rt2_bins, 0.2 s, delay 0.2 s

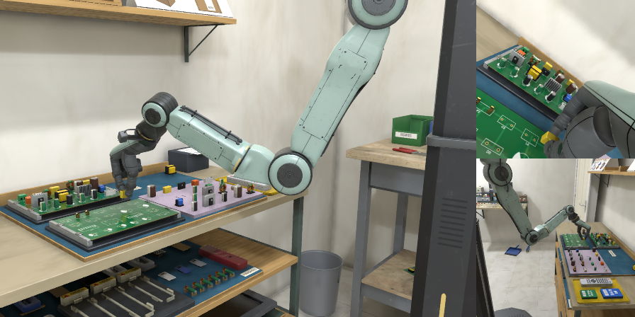R 668 142 79, 5 -2 -100, 96 -26 6, 0, tips 19 43 148, 22 69 150, 8 54 76, -13 51 67. Base. Camera -158 1022 418, 47 -86 -21, -87 -49 1

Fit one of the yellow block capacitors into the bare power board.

0 133 145 128 128 128 127 255 128 128 128 128 128 128 128 128 128 128 128 128 128 128 128
